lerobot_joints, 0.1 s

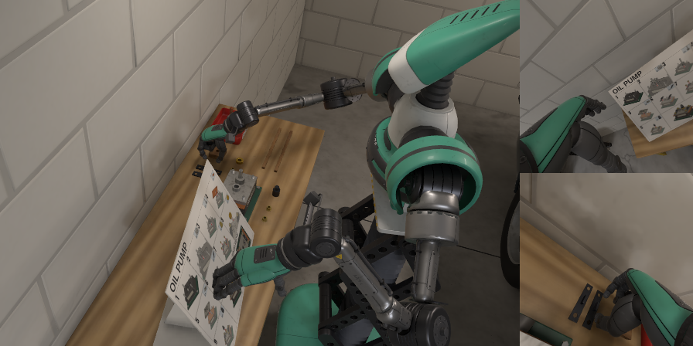R joints 37 39 -47 94 22 -71 54, 549 -208 65, -1 0 -100, 98 -20 -1, 18, tips 15 23 124, 16 68 125, 6 43 74, -10 40 66, -21 39 59. L joints 2 57 41 118 66 -101 4, 373 465 342, 0 0 -100, -100 0 0, 96, tips 15 12 123, 21 -106 124, 4 -106 125, -13 -107 122, -28 -104 102. Torso joints 369. Base. Camera 390 1023 1132, 0 -74 -67, -99 -9 11
{"right_j1.pos": 36.8, "right_j2.pos": 38.9, "right_j3.pos": -47.4, "right_j4.pos": 94.4, "right_j5.pos": 22.0, "right_j6.pos": -70.7, "right_j7.pos": 54.1, "right_grip.pos": 19, "right_thumb_x.pos": 15.4, "right_thumb_y.pos": 22.5, "right_thumb_z.pos": 123.9, "right_index_x.pos": 15.7, "right_index_y.pos": 67.8, "right_index_z.pos": 124.8, "right_middle_x.pos": 5.8, "right_middle_y.pos": 43.5, "right_middle_z.pos": 74.2, "right_ring_x.pos": -10.0, "right_ring_y.pos": 40.1, "right_ring_z.pos": 65.6, "right_little_x.pos": -21.3, "right_little_y.pos": 39.5, "right_little_z.pos": 59.3, "left_j1.pos": 1.7, "left_j2.pos": 56.6, "left_j3.pos": 41.1, "left_j4.pos": 117.7, "left_j5.pos": 66.2, "left_j6.pos": -101.2, "left_j7.pos": 3.9, "left_grip.pos": 100, "left_thumb_x.pos": 15.0, "left_thumb_y.pos": 12.0, "left_thumb_z.pos": 123.1, "left_index_x.pos": 21.1, "left_index_y.pos": -105.6, "left_index_z.pos": 124.2, "left_middle_x.pos": 4.0, "left_middle_y.pos": -106.2, "left_middle_z.pos": 125.3, "left_ring_x.pos": -12.6, "left_ring_y.pos": -106.9, "left_ring_z.pos": 121.5, "left_little_x.pos": -28.1, "left_little_y.pos": -104.4, "left_little_z.pos": 102.2, "t1.pos": 369.5, "forward.pos": 0.0, "left.pos": 0.0, "turn_left.pos": 0.0}

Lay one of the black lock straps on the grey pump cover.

{"right_j1.pos": 36.1, "right_j2.pos": 38.3, "right_j3.pos": -47.7, "right_j4.pos": 91.1, "right_j5.pos": 21.0, "right_j6.pos": -67.2, "right_j7.pos": 53.7, "right_grip.pos": 13, "right_thumb_x.pos": 15.9, "right_thumb_y.pos": 31.7, "right_thumb_z.pos": 122.0, "right_index_x.pos": 16.6, "right_index_y.pos": 60.7, "right_index_z.pos": 123.0, "right_middle_x.pos": 5.8, "right_middle_y.pos": 43.5, "right_middle_z.pos": 72.8, "right_ring_x.pos": -10.1, "right_ring_y.pos": 40.7, "right_ring_z.pos": 65.6, "right_little_x.pos": -21.1, "right_little_y.pos": 39.5, "right_little_z.pos": 59.2, "left_j1.pos": 1.7, "left_j2.pos": 56.6, "left_j3.pos": 41.1, "left_j4.pos": 117.7, "left_j5.pos": 66.2, "left_j6.pos": -101.3, "left_j7.pos": 3.9, "left_grip.pos": 100, "left_thumb_x.pos": 15.0, "left_thumb_y.pos": 12.0, "left_thumb_z.pos": 123.1, "left_index_x.pos": 21.1, "left_index_y.pos": -105.6, "left_index_z.pos": 124.2, "left_middle_x.pos": 4.0, "left_middle_y.pos": -106.2, "left_middle_z.pos": 125.3, "left_ring_x.pos": -12.6, "left_ring_y.pos": -106.9, "left_ring_z.pos": 121.5, "left_little_x.pos": -28.2, "left_little_y.pos": -104.4, "left_little_z.pos": 102.2, "t1.pos": 369.5, "forward.pos": 0.0, "left.pos": 0.0, "turn_left.pos": 0.0}
